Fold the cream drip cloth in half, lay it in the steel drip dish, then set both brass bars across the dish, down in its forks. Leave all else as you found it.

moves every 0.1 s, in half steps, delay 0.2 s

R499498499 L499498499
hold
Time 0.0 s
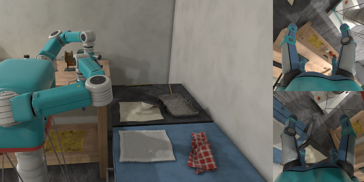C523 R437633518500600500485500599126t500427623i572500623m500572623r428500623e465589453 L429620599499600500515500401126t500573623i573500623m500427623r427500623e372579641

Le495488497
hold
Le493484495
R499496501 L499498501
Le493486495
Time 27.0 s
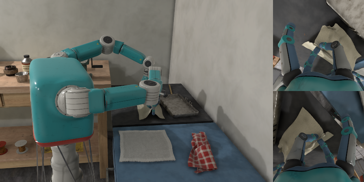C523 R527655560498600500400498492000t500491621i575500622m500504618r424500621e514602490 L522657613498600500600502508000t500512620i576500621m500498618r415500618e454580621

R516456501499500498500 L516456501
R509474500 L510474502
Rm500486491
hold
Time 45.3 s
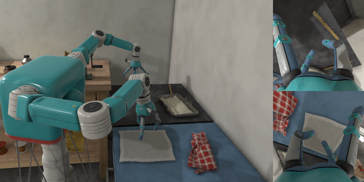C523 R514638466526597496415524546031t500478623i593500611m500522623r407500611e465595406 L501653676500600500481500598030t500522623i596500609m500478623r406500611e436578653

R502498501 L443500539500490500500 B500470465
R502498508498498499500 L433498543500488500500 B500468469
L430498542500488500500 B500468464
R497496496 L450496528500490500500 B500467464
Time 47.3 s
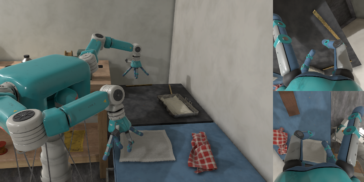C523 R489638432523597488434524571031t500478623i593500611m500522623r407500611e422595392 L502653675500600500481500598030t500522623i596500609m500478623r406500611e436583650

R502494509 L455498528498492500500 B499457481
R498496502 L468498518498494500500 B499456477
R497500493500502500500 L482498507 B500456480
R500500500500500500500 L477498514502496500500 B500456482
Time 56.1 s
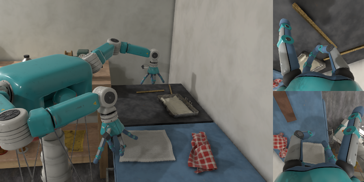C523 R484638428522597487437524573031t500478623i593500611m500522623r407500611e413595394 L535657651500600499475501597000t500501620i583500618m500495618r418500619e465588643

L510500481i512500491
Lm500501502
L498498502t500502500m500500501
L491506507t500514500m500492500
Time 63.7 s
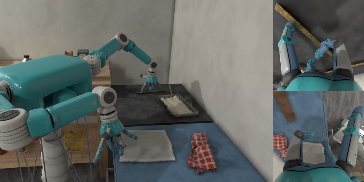C523 R484638428522597487437524573031t500478623i593500611m500522623r407500611e413595394 L530674655501600501474499597000t500516618i577500621m500521602r420500620e473580638

Li498500501m500500501
Lt500486493i497500501m500496506r505500503
Lt500491496m500491510
Lt500488494i498500501m500495507
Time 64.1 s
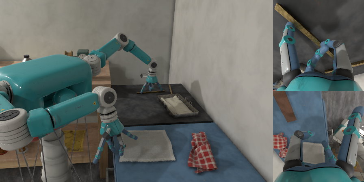C523 R484638428522597487437524573031t500478623i593500611m500522623r407500611e413595394 L530674655501600501474499596000t500516618i577500621m500521601r420500620e473580638

Lt500482489m500501500r504500502
hold
hold
Lt500484491m500498503
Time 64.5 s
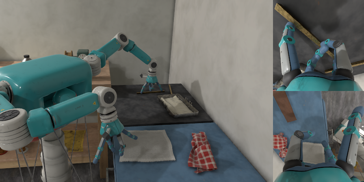C523 R484638428522597487437524573031t500478623i593500611m500522623r407500611e413595394 L530674655501600501474499597000t500516618i577500621m500521601r420500620e473580638

Lt500489495i497500501m500493509r505500502
Lt500490495m500492509
Lt500482489i499500500m500500501r504500502
Lm500501500
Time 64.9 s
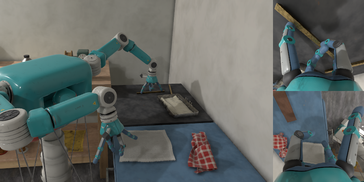C523 R484638428522597487437524573031t500478623i593500611m500522623r407500611e413595394 L530674655501600501474499597000t500516618i577500621m500521602r421500620e473580638

hold
Lt500484491i497500501m500499503r505500503
Lt500489495i496500502m500493509r506500503
Lt500490495i497500501m500492509r505500502
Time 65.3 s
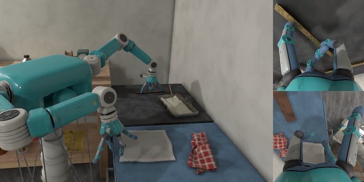C523 R484638428522597487437524573031t500478623i593500611m500522623r407500611e413595394 L530674655501600501474499596000t500516618i577500621m500521601r420500620e473580638

Lt500487493i499500501m500495506r503500502
Lt500482489m500501500r504500502
hold
Lr503500501
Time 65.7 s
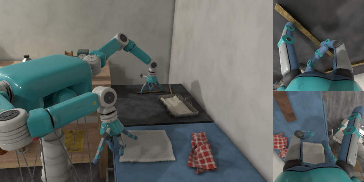C523 R484638428522597487437524573031t500478623i593500611m500522623r407500611e413595394 L530674655501600501474499597000t500516618i577500621m500521601r420500620e473580638

Lt500484490i498500501m500499503r504500502
Lt500489494i497500501m500494508r505500502
Lt500490495m500492509
Lt500491496i498500501m500492510
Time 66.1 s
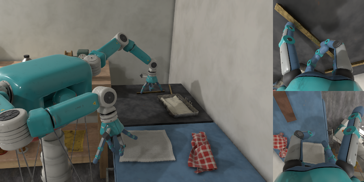C523 R484638428522597487437524573031t500478623i593500611m500522623r407500611e413595394 L530674655501600501474499596000t500516618i577500621m500521601r420500620e473580638

Lt500482490i499500500m500500501r504500502
Lt500482489m500501500
Li499500501
L503508488t500484491i497500502m500498503r506500503
L501494488t500490495i496500502m500493509
L501476488m500492509
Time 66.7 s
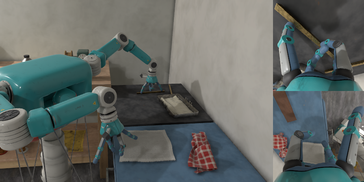C523 R484638428522597487437524573031t500478623i593500611m500522623r407500611e413595394 L530674655501600501474499596000t500516618i577500621m500521601r420500620e473580638

L500462496t500495497m500489512r506500503
L497456506t500502501i494500502m500476518r506500502
L497462510498500502500t500509503i494500502m500462520r506500502
L497472510t500537505i524500485m500459521r477500485
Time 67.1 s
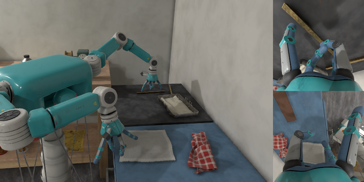C523 R484638428522597487437524573031t500478623i593500611m500522623r407500611e413595394 L530668654500600500475500597000t500516619i573500623m500518603r427500623e469578639

L497484506t500534503
L498492504i522500486m500486504
Lt500510499
Lt500503500
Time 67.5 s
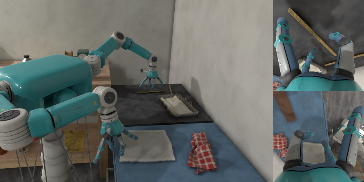C523 R484638428522597487437524573031t500478623i593500611m500522623r407500611e413595394 L530665656499600499475501597057t500550624i593500611m500480624r407500611e468578640

Lt500498500
Lt500493500r499500500
Lt500489500
Lt500488500
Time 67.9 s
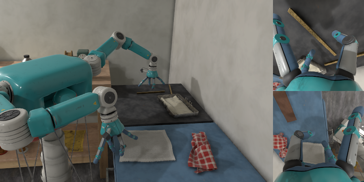C523 R484638428522597487437524573031t500478623i593500611m500522623r407500611e413595394 L530665656499600499475501597059t500550623i596500608m500478624r404500608e468578639

Lt500488500
Lt500488500
Lt500487500
Lt500487500
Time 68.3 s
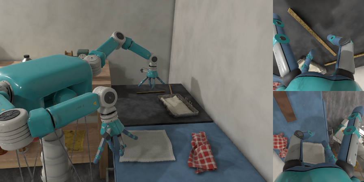C523 R484638428522597487437524573031t500478623i593500611m500522623r407500611e413595394 L530665656499600499475501597044t500535624i596500608m500478624r403500608e468578639

Lt500491497i499500501m500514494r501500501
Lt500482491i495500504m500528483r503500503
L496506504500502500500t500498500i501500500m500498500r500500499
L489518507500504498500i501500499m500488505r499500499
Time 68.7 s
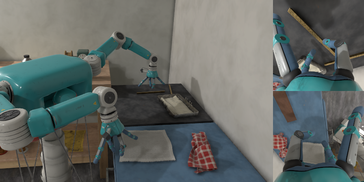C523 R484638428522597487437524573031t500478623i593500611m500522623r407500611e413595394 L530665656499600499475501597016t500519620i595500609m500490618r404500609e468578639

L489530507
L492536503
L498536502
L500532502
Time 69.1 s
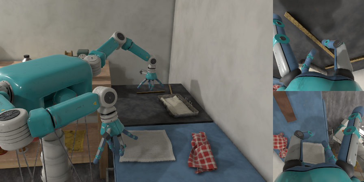C523 R484638428522597487437524573031t500478623i593500611m500522623r407500611e413595394 L528671657500600499476501597029t500522623i596500609m500479623r403500608e469579639

L498520502
L498508500
hold
hold
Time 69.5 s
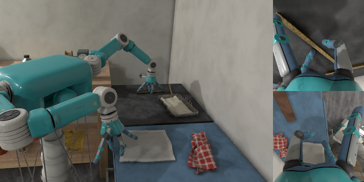C523 R484638428522597487437524573031t500478623i593500611m500522623r407500611e413595394 L528675657500600499476501597030t500521623i596500609m500479623r403500608e472580638

Lt500497500m500504500
Lt500496500m500505500
hold
Lt500495500m500505500
Lt500495500m500505500
Lt500495500m500505500
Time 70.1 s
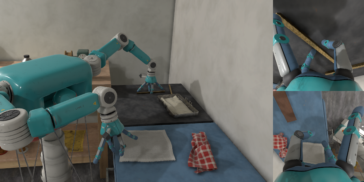C523 R484638428522597487437524573031t500478623i593500611m500522623r407500611e413595394 L528675657500600500476500597024t500520623i596500609m500483623r403500608e472580638

Lt500494499m500501499
Lt500493499
Lt500493499m500500499
Lt500493499
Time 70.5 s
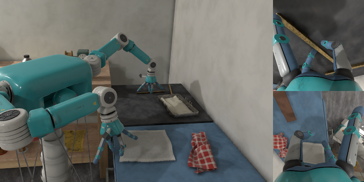C523 R484638428522597487437524573031t500478623i593500611m500522623r407500611e413595394 L528675657500600500476500597019t500517624i596500609m500485624r403500608e472579638

Lt500494499
Lt500494500
Lt500494500
Lt500494499
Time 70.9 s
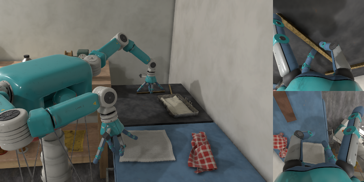C523 R484638428522597487437524573031t500478623i593500611m500522623r407500611e413595394 L528675657500600500476500597014t500511624i596500609m500484623r403500608e472579638

Lt500494499
Lt500487492i498500502m500518491r503500502
Lt500477482i496500504m500532477r505500504
Lt500472474i495500504m500539465r505500504
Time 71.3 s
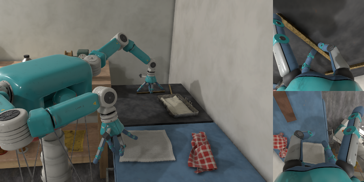C523 R484638428522597487437524573031t500478623i593500611m500522623r407500611e413595394 L528675657500600500476500597009t500507624i596500609m500484623r404500608e472580638

Lt500473476i495500504m500538466r505500504
Lt500474477i495500504r505500504
Li495500504r505500504
Lr506500504
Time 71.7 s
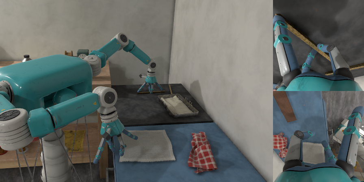C523 R484638428522597487437524573031t500478623i593500611m500522623r407500611e413595394 L528676657500600499476501597004t500504622i592500612m500486622r409500613e473580638

hold
L500498500i495500504
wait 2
L498476502t500475478i494500505r506500504
L500452498502500500500
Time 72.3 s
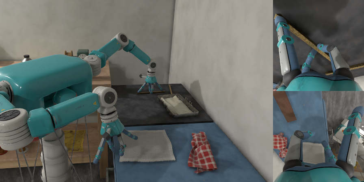C523 R484638428522597487437524573031t500478623i593500611m500522623r407500611e413595394 L528676657500600499476501597004t500504622i591500613m500486622r410500614e473580638

L512432481
L529426459
L545440439
L555460426500498500500
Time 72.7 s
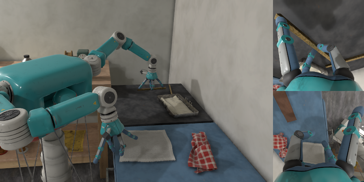C523 R484638428522597487437524573031t500478623i593500611m500522623r407500611e413595394 L532664652500600500476500597005t500504622i590500614m500487622r411500614e468577639

L560478416
L562488414500498500500
L562492412
L562496414500498500500
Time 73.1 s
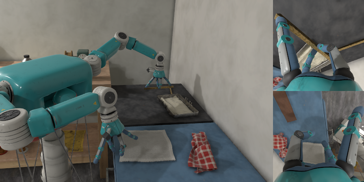C523 R484638428522597487437524573031t500478623i593500611m500522623r407500611e413595394 L544659635500600500475500597005t500504622i590500614m500487622r411500614e477578635

L558498418
L553500425
L548502435
L541506442500498498500
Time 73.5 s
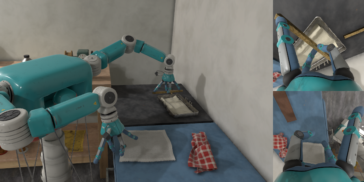C523 R484638428522597487437524573031t500478623i593500611m500522623r407500611e413595394 L557659617499600501474499597005t500504622i590500614m500487622r411500614e489582627

L531510455
L522510468e527506473
L510506485
hold
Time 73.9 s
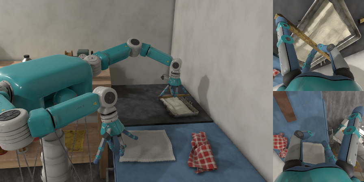C523 R484638428522597487437524573031t500478623i593500611m500522623r407500611e413595394 L565662607500600501473499596005t500504622i590500614m500487622r411500614e497585620

Lt500475479m500538465
hold
hold
hold
hold
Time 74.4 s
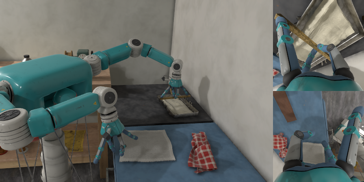C523 R484638428522597487437524573031t500478623i593500611m500522623r407500611e413595394 L565662607500600501473499596005t500505622i590500614m500487622r411500614e497585620

hold
L498494502
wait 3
L498498504
L497500506
L497504508
L497504508
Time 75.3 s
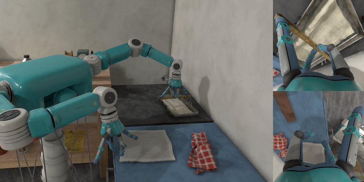C523 R484638428522597487436524573031t500478623i593500611m500522623r407500611e413595394 L565662607500600501474499596005t500505622i590500614m500487622r411500614e497585620

L497504506
L498504502500498500500
L498506500
L498506500
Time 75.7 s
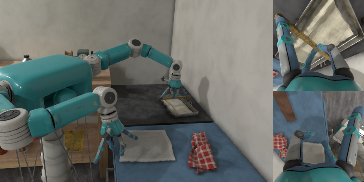C523 R484638428522597487437524573031t500478623i593500611m500522623r407500611e413595394 L565664609500600501473499596005t500505622i590500614m500487622r411500614e497585620

L498506500
L498506500
L498506502
L498506500
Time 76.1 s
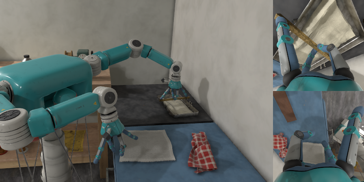C523 R484638428522597487437524573031t500478623i593500611m500522623r407500611e413595394 L565666608500600501473499596004t500505622i590500614m500487622r411500614e498586620

L500504500
L500504500
L498506500
L498506500
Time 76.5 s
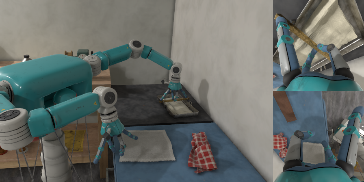C523 R484638428522597487437524573031t500478623i593500611m500522623r407500611e413595394 L565668608500600501472499596004t500505622i590500614m500487622r411500614e498587619

L498496500
hold
hold
hold
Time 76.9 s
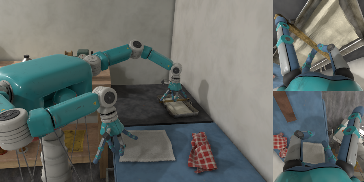C523 R484638428522597487437524573031t500478623i593500611m500522623r407500611e413595394 L565669608500600501472499596004t500505622i590500614m500487622r411500614e498587619

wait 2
Lt500476480i496500503m500537466r504500503
L498498502t500487492i498500502m500521487r502500502
Lt500501500i499500500m500501500r501500500
Lt500501500i501500499m500499500r499500499
Lt500502500i499500501m500498500r501500500
Lt500503499i499500501m500497499r501500500
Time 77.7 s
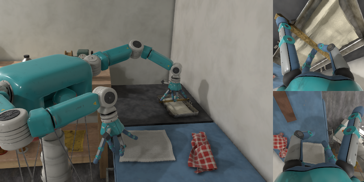C523 R484638428522597487437524573031t500478623i593500611m500522623r407500611e413595394 L564669608500600501473499596009t500507623i589500614m500485623r411500614e498587619

L500498502500500500500t500513500m500491500r498500499
Lt500513500i505500496m500490500r495500497
Li506500495m500494501r494500496
Li506500495m500500501
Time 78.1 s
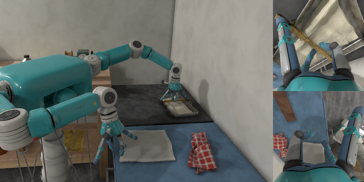C523 R484638428522597487437524573031t500478623i593500611m500522623r407500611e413595394 L564669608500600501473499596026t500517623i590500614m500478622r408500612e498587619

Lr498500498
hold
Lr499500499
L498486500r497500498
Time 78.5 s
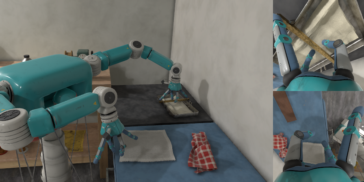C523 R484638428522597487437524573031t500478623i593500611m500522623r407500611e413595394 L565669609500600501473499596030t500521623i596500609m500478623r406500610e498587619

L498466502
L501450510502506498500r498500498
L503444523504512498500
L507454545510524497500
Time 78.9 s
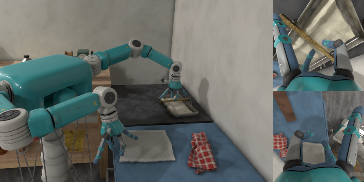C523 R484638428522597487437524573031t500478623i593500611m500522623r407500611e413595394 L565663609500600501474499597030t500521623i596500609m500478623r404500608e497585620

L514470570517540496500
L518484587521550492500
L518492593523552493500
L518498593525554491500
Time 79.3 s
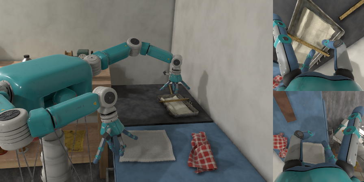C523 R484638428522597487437524573031t500478623i593500611m500522623r407500611e413595394 L568656623505599511500489599030t500521623i596500609m500478623r404500608e495584622

L518502589525556491500
L516506586525556493500
L516508586525556493500
L516514588525554491500
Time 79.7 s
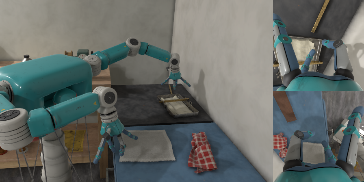C523 R484638428522597487437524573031t500478623i593500611m500522623r407500611e413595394 L572657640516596523534473590030t500521623i596500609m500478623r404500608e493585624

L518518591525554491500
L516520586523552493500
L515520580519546494500
L513516566517536494500
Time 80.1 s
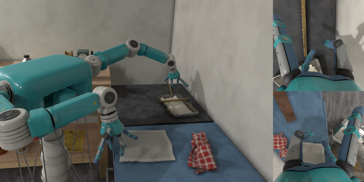C523 R484638428522597487437524573031t500478623i593500611m500522623r407500611e413595394 L576661661534589530566454560030t500521623i596500609m500478623r404500608e492589626

L509512547513526495500
L503506527508516499500
L501500510
hold
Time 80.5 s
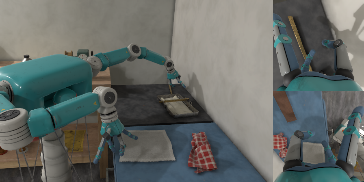C523 R484638428522597487437524573031t500478623i593500611m500522623r407500611e413595394 L578664672543585530575448541030t500521623i596500609m500478623r404500608e494595626

hold
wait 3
L500498498
hold
hold
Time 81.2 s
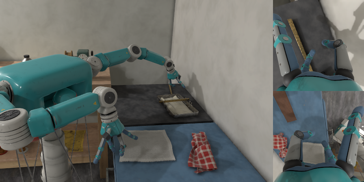C523 R484638428522597487437524573031t500478623i593500611m500522623r407500611e413595394 L579664672543585531575448540030t500521623i596500609m500478623r404500608e494595626

L500502500
L502516502500500496500
L504532504501500494500
L504538504
